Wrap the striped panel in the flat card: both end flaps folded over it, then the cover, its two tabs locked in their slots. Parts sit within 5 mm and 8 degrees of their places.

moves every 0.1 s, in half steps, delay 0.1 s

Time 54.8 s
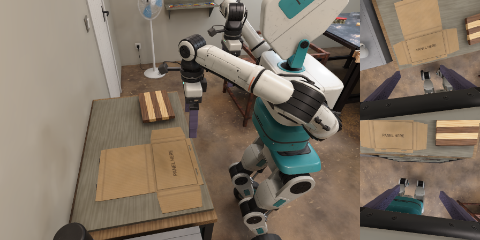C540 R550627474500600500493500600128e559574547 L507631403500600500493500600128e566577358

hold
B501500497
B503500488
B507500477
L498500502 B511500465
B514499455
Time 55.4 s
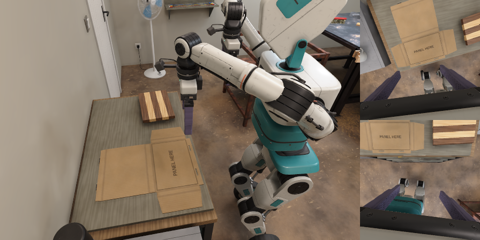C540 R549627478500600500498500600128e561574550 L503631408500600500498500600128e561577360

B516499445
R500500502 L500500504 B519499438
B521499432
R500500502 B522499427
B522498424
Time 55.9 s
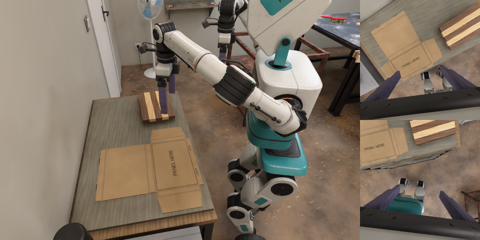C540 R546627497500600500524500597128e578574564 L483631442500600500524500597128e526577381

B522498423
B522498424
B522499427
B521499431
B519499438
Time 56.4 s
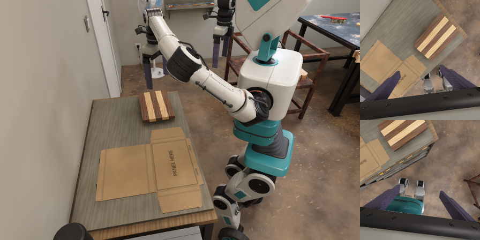C540 R549627516500600500548500588128e594574572 L474631479500600500548500588128e501577407

B516499446
B513499454
R500500498 L500500498 B510499464
L500500498 B507500476
B504500487
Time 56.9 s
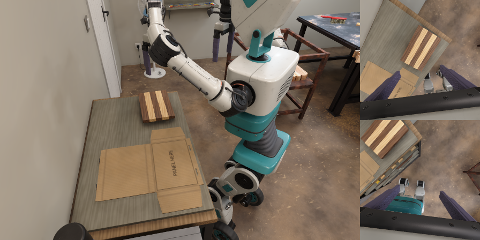C540 R553627529500600500563500578128e610574576 L473631506500600500563500578128e486577432

R498500498 L498500496 B501500498
B500500510
B500500520
B500500529
R498500498 L500500498 B500500538
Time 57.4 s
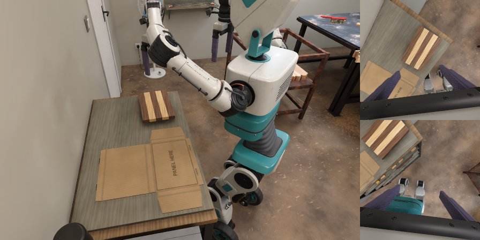C540 R551627528500600500561500579128e608574576 L472631503500600500561500579128e485577431

B500500547
B500500555
L498500498 B500500561
B500500567
B500500572
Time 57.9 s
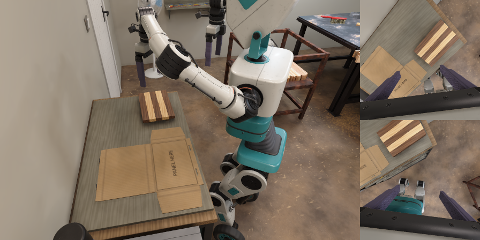C540 R537627516500600500541500591128e580574576 L466631473500600500541500591128e497577406

B500500576
B501500578
B500500579
L500500500 B500500579
B500500578
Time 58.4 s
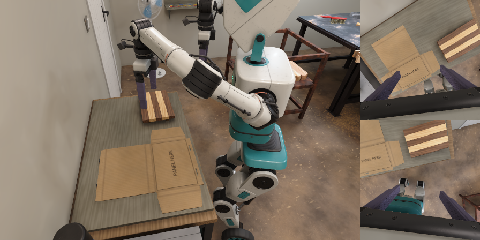C540 R525627500500600500515500599128e554574570 L468631439500600500515500599128e513577385

B500500575
B500500570
B500500565
B500500559
B500500552
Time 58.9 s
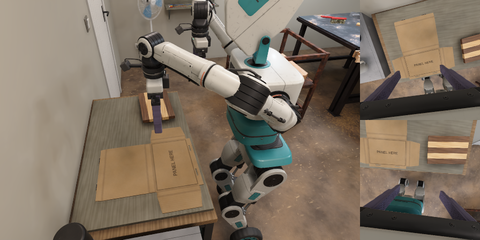C540 R518627480500600500488500599128e526574555 L480631406500600500488500599128e538577366

B500500544
L500500502 B500500535
B500500526
R500500502 L498500502 B500500516
L498500502
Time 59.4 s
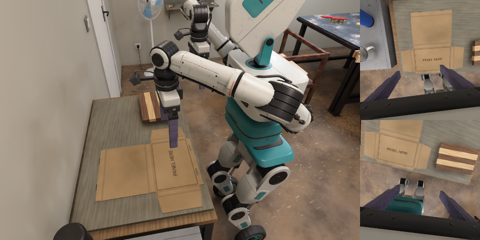C540 R517627469500600500474500597128e512574543 L489631391500600500474500597128e555577358

hold
hold
L500500500
R500500500
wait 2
R496504506500500500487 L498504506500500500487
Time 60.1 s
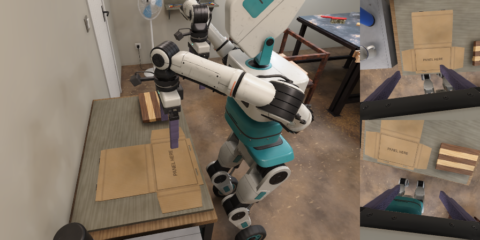C540 R517627470500600500474500597128e512574543 L489631391500600500474500597128e555577358

R490510514498500502475 L498508514500500502475
R480518526 L496516528500500504500
R472524538498500504476 L493522540502502504463
R461534552496500506500 L489532554502502506500
R455542561496500506488e509544570 L487538566502502508470
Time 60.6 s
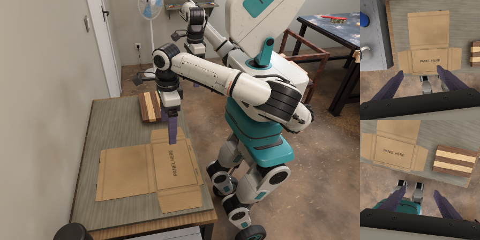C540 R512631476497600498474501597090e512578550 L488635398497600501475499597097e554578359

R449546569496502506500 L485542574502502508500
R447546573496500506488 L485544574502500508488e476498530
R447548573496500508500 L485546576502500508500e476498534
R447548573496500508487 L485544576502502508488e474502536
R445548573496500508500 L485544576502502510500e472504538
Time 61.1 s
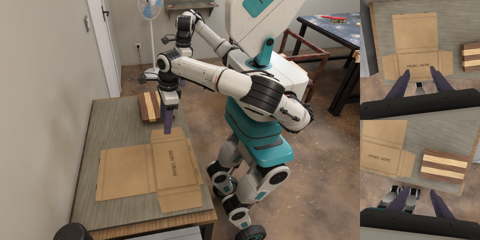C540 R497645495492599493474505596057e516594570 L484647418490599501476496597056e547578366

R445546573496502508488 L485544576502502510487e471504540
R447546573496502508500 L485544576504502508500e471506544
R447548573496500508488 L487544576504502508488
R445548573496500508500 L485544576502502510500
R445548573496502508488 L485544578502502510488
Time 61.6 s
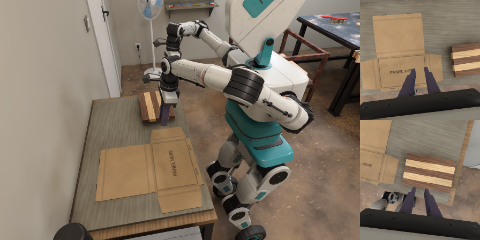C540 R482658515485598488474508596028e527611585 L479659439481598503478493597028e539579378

R445548573496502508500 L485544576502502508500
R445546573496500508490 L485544576504502508491
R445546573496500508500 L485544576504500510500e479514562
R447548571496500508495 L485544574502500510495e483514566
R449546569496502508500 L487542572502502508500e483520564
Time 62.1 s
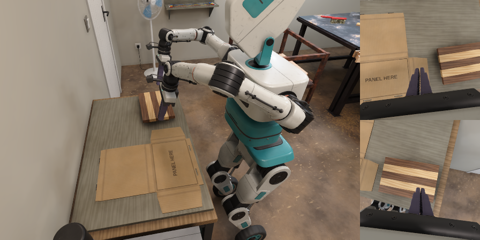C540 R467671536479596483474511596000e538622592 L475672460474596505480489597000e532584395

R451542565496502508500 L487538568502502508500
R459534553498500506500 L489532556502502508500
R467526544498500506500 L491526546502502506500e490526534
R478518528 L494518530502500504500e490526518
R486512518 L496512518e492520508
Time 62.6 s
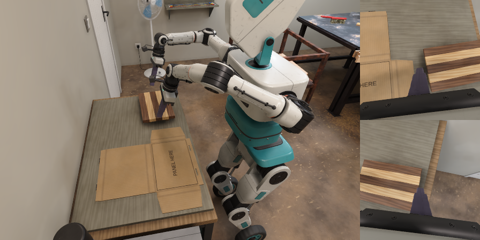C540 R456681551474594480473513595000e542625594 L472681476468595506482487598000e528590409

L498504508e496510502
hold
hold
R500500500
hold
L500500500e488522484
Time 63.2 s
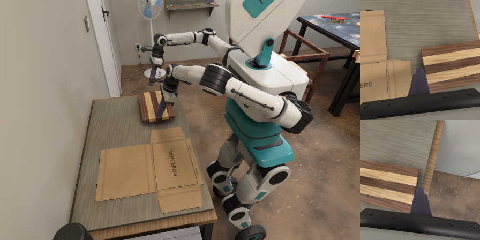C540 R455682552474594480474513596000e542626594 L472682478467594507482487597000e526593411

Le476548472
Le474562470
R500500500 Le478566474
Le482568480
Le486568484
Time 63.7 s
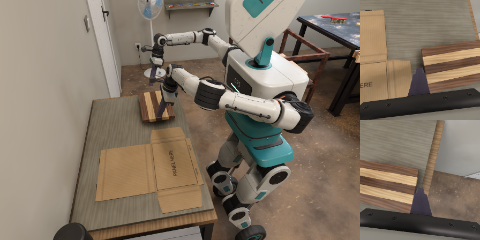C540 R455682552474594480474513596000e542626594 L472682478468594507482487597000e521609404

Le488574492
Le492574498
R500504500 L500504500e496562502
R500510498 L500510502500502502500e498536500
R500518496e498500500 L498518504e500520502
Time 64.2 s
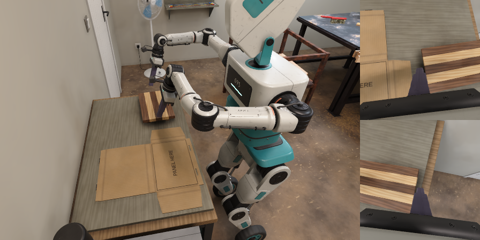C540 R455682552474594480474513596000e542626594 L472682478468594507482487597000e519624403

R502530494498500502500e506504502 L498530506
R502538492 L498538510
R502536490 L498536512
R504526486 L496526512
R504514484 L498516516
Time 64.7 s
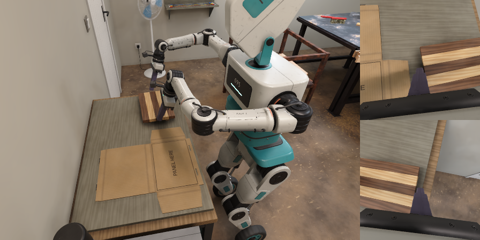C540 R455690550473594479474514595000e542626594 L471690480467594507482487598000e519629404

R502506486 L498506516
R502502486500500500500 L498502514
R502500484 L498500514
R502494482 L500496512
R506488472 L502490502
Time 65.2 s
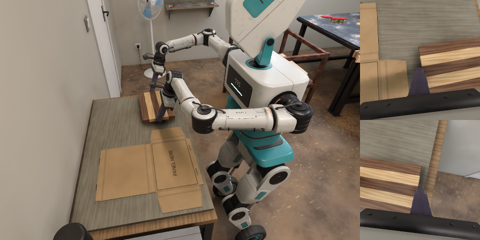C540 R455692549472594481475512596000e542626594 L470692481467594505482488598000e519630407

R511482452 L508482480
R519482426496498500500 L515480456506504502500
R525490402 L521488430
R529496388 L523496416
R531498382494500498500e454478479 L525498410506504500500
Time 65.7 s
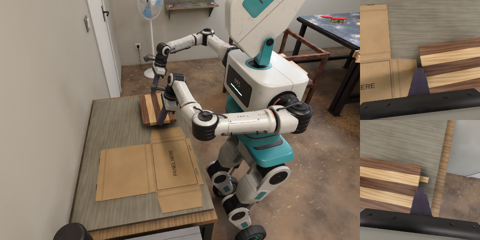C540 R459690537472594482475511596000e539625592 L473690469467594505482489598000e519629394

R532498380e446472475 L525498410e527510398
R532498380e438472467 L525498408504504502500
R531500382494498500500e435472459 L525500410504506502500
R531500382 L523498410
R531498382494500500500 L523498410
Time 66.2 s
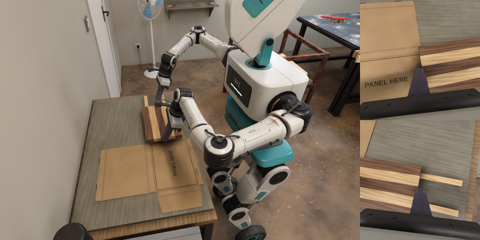C540 R466690509472594483477511597000e524618585 L480691441467594505484489598000e528630366

R532498380 L523498408504504500500
R534498380 L525498408
R531498382494498500500 L525498410506504500500
R531498382e435478403 L525498410
R530496380e443478399 L523498410504504500500
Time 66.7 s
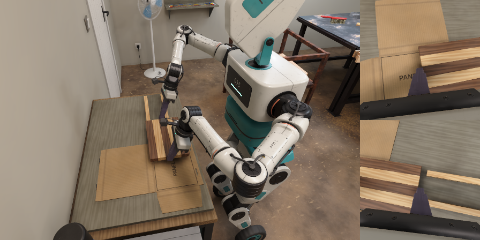C540 R474692481472594483478511597000e504612565 L487692412467594506485488598000e547631344

R529496384494498500500e453484397 L523498412
R529498388492500500500 L523500416504506502500
R525496400 L519498428
R519496424 L515496454
R513496450494498500500 L508496480
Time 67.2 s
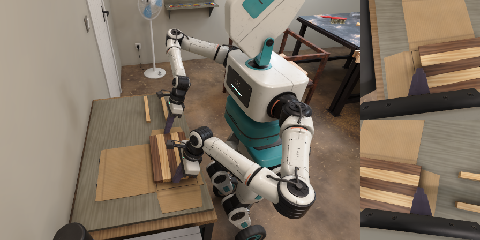C540 R482692454472594483480511597000e492608537 L493693386467594507486488598000e570631330

L502496500
R504492482
hold
hold
R502496486 L500498516
R502498486 L500500516
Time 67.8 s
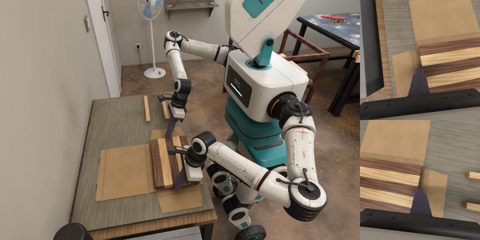C540 R483693450472594483480511597000e491608532 L494693381467594506486489598000e574630329

R504502486 L502504516
R504504486 L502506516
R504504486 L500504516
R502500486 L500502514
R502496488
